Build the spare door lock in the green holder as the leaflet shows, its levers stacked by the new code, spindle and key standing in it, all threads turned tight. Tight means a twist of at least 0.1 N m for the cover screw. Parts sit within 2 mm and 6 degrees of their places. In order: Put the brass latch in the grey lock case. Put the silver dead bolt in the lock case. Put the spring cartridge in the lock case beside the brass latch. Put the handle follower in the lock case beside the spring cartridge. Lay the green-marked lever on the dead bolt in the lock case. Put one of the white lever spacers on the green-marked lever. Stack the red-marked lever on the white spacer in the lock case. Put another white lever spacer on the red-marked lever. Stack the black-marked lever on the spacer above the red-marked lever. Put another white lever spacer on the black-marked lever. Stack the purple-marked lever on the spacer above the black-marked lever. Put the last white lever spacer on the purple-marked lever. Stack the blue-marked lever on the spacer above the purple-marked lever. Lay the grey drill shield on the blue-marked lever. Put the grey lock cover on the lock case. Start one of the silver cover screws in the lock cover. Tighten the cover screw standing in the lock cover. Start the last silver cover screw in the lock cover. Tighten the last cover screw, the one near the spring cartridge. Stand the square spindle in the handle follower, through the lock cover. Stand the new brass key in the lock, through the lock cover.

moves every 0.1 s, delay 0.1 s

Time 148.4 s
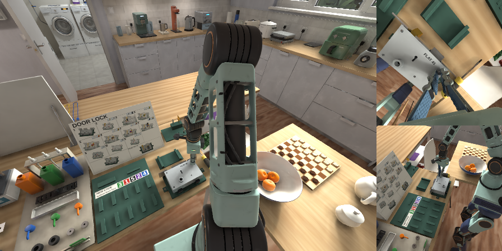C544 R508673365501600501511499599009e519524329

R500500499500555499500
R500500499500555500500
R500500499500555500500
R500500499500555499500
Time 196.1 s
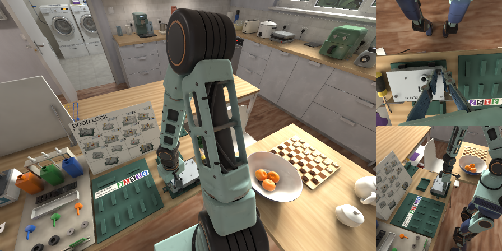C544 R484673332500600501424501435016e505519319

R500500500500500500484
hold
hold
hold
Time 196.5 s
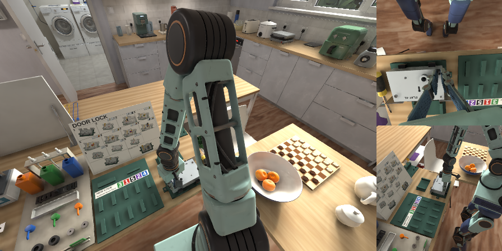C544 R484673332500600501424501435010e505519319

hold
hold
R500500500500513500500
R500500500500535500500
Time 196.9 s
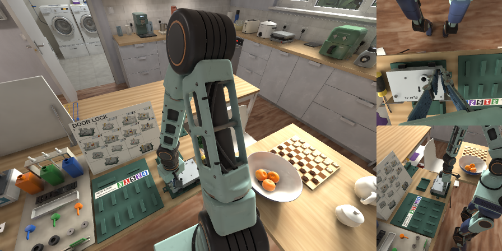C544 R484673332500600501423501437009e505519319

R500500500500550500500
R501500501500555500500
R501500501500555500500
R501500501500555500500
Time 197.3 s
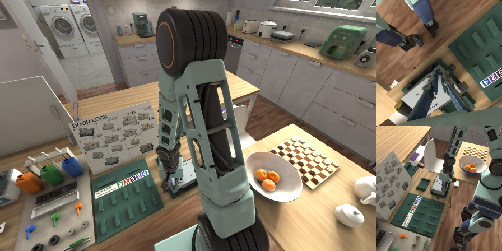C544 R484673332500600501400500505009e501518317

R501500500500554499500
R501500500500555499500
R501500500500554500500
R501500500500555500500
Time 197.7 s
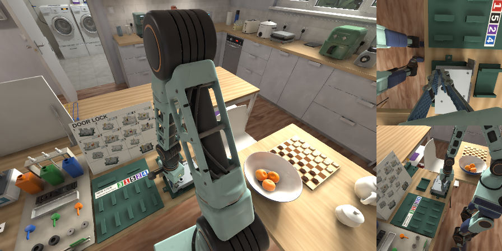C544 R484673332500600501436499577009e497518314

R501500500500555500500
R501500500500554500500
R501500500500555500500e487501492
R501500500500555500500
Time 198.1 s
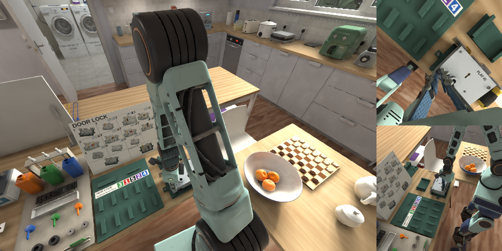C544 R484673332500600501514499599009e493518312

R501500500500554500500
R501500500500554500500
R501500500500556500500
R501500500500554500500
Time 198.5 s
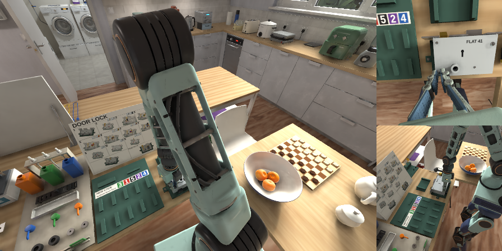C544 R484673332500600501582500557009e488518309

R501500500500554500500
R501500499500554500500
R500500500500554500500
R500500500500555500500
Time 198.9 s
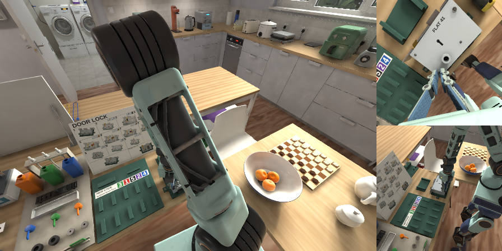C544 R484673332499600501597501478009e483519306

R500500500500554500500e480506487
R500500500500555500500
R500500500500555500500
R500500500500554500500
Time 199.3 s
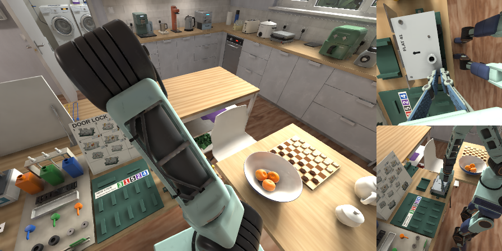C544 R483673332500600501550501413009e475521301

R500500500500555500500
R500500500500554500500
R500500500500555500500e484508489
R500500500500555500500
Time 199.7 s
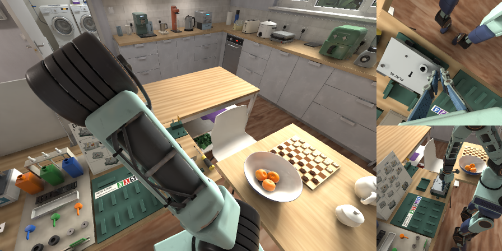C544 R483673332499600501470500405009e468524296

R500500500500556500500
R500500501500556500500
R500500501500544500500e489507492
R500500501500521500500
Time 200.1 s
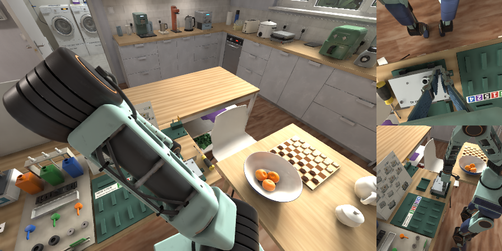C544 R483673332499600500410499456009e462527293

R500500501501505500510
R500500501501500500506
hold
hold
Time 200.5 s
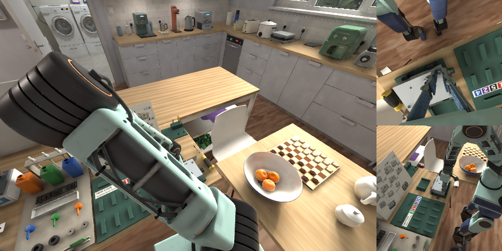C544 R483673332499600501406500466015e461528291

hold
hold
R500500499500477500500
R500500499500454500500
R500499500500445499500
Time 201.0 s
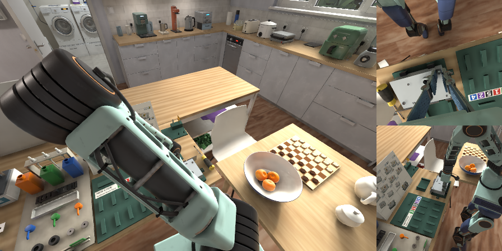C544 R483673332499600501417500445015e462527292

R500499500500445499500e511494507
R500499500500444500500
R500500500499444500500
R500499500500445500500
